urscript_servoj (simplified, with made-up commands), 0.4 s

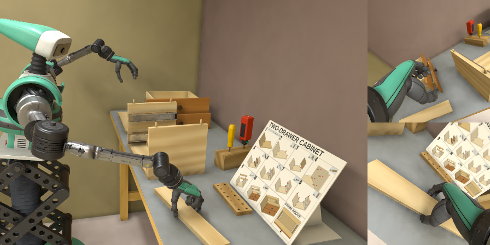R joints 66 80 -70 74 105 -43 -29, 536 -532 15, 0 0 -100, 97 23 0, 55, tips 15 13 124, 23 82 125, 6 82 125, -10 43 56, -22 42 51. L joints 123 91 -83 128 83 -70 44, 461 295 312, 24 -17 -96, -97 -2 -23, 56, tips 15 -11 124, 21 -83 125, 4 -82 125, -13 -83 122, -27 -85 109. Torso joints 220. Base. Camera 203 -1506 646, 29 91 -30, 96 -29 5
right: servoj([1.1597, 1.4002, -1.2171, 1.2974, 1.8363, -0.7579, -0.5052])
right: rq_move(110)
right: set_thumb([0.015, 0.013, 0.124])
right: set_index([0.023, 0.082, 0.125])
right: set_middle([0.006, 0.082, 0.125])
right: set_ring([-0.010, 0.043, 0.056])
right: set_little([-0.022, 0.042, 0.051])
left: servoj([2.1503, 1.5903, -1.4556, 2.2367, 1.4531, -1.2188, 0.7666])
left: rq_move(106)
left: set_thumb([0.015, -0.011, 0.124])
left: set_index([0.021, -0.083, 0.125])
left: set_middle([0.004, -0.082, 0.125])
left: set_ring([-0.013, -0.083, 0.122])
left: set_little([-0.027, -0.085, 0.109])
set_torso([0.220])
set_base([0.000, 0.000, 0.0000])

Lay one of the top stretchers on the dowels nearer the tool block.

right: servoj([1.1599, 1.4020, -1.2170, 1.3003, 1.8349, -0.7570, -0.5032])
right: rq_move(149)
right: set_thumb([0.016, 0.033, 0.121])
right: set_index([0.023, 0.071, 0.124])
right: set_middle([0.006, 0.072, 0.123])
right: set_little([-0.021, 0.042, 0.051])
left: servoj([2.1474, 1.6337, -1.4538, 2.2592, 1.4624, -1.1825, 0.7314])
left: rq_move(107)
left: set_thumb([0.015, -0.012, 0.124])
left: set_index([0.021, -0.083, 0.126])
left: set_ring([-0.012, -0.084, 0.122])
set_base([0.000, 0.000, -0.0002])
